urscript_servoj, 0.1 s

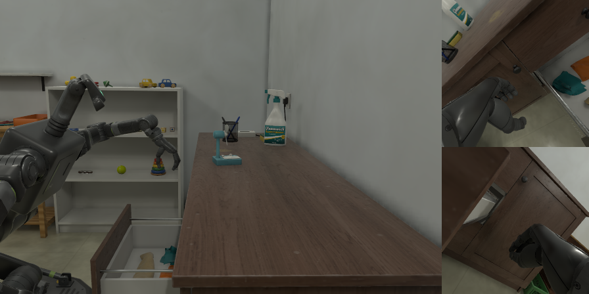R joints 31 69 -89 116 -78 -79 132, 369 -296 402, 64 0 -77, 77 0 64, 0, tips 15 42 124, 21 52 125, 4 50 125, -12 51 122, -28 53 109. L joints 127 93 -85 120 82 -74 28, 504 415 702, -11 0 -99, -99 0 11, 52, tips 15 -14 124, 21 -81 125, 4 -81 125, -13 -81 122, -27 -83 109. Torso joints 16. Base. Camera 706 -1235 1108, 3 98 -18, 100 -3 1
servoj([0.5418, 1.1981, -1.5538, 2.0271, -1.3629, -1.3775, 2.2964]) # right
rq_move(255) # right
set_thumb([0.015, 0.042, 0.124]) # right
set_index([0.021, 0.052, 0.125]) # right
set_middle([0.004, 0.050, 0.125]) # right
set_ring([-0.012, 0.051, 0.122]) # right
set_little([-0.028, 0.053, 0.109]) # right
servoj([2.2242, 1.6201, -1.4828, 2.0961, 1.4349, -1.2964, 0.4957]) # left
rq_move(117) # left
set_thumb([0.015, -0.014, 0.124]) # left
set_index([0.021, -0.081, 0.125]) # left
set_middle([0.004, -0.081, 0.125]) # left
set_ring([-0.013, -0.081, 0.122]) # left
set_little([-0.027, -0.083, 0.109]) # left
set_torso([0.016])
set_base([0.000, 0.000, 0.0000])

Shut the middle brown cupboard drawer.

servoj([0.4492, 1.1122, -1.5978, 1.9560, -1.5155, -1.5399, 2.3008]) # right
set_thumb([0.015, 0.046, 0.123]) # right
set_index([0.021, 0.049, 0.124]) # right
set_middle([0.004, 0.049, 0.125]) # right
set_little([-0.028, 0.054, 0.109]) # right
servoj([2.2212, 1.6211, -1.4853, 2.0939, 1.4330, -1.2936, 0.4933]) # left
set_middle([0.004, -0.080, 0.125]) # left
set_little([-0.028, -0.083, 0.110]) # left
set_base([0.000, 0.000, -0.0001])
